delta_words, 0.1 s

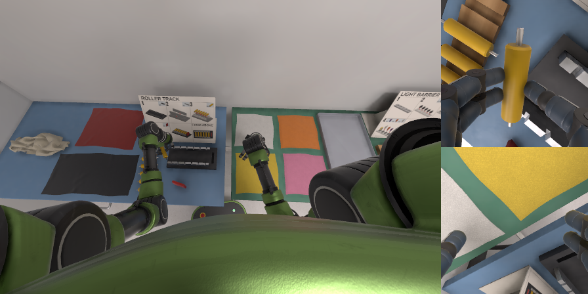R 151 837 362, -11 99 9, -55 1 -84, 99, tips 0 -59 145, 12 58 147, -12 57 146. L -327 869 366, -29 95 -11, 84 31 44, 18, tips 0 17 144, 12 -17 146, -12 -17 147. Base. Head -9 66. Camera 1764, 0 91 41, 100 0 0

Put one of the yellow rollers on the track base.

R right 0 open 1t500500500i500500500m500500500 L right 17 down 1 near 3 tipnear 1 cw 12 tipleft 1 close 15t500487495i500512496m500512496 B500500500
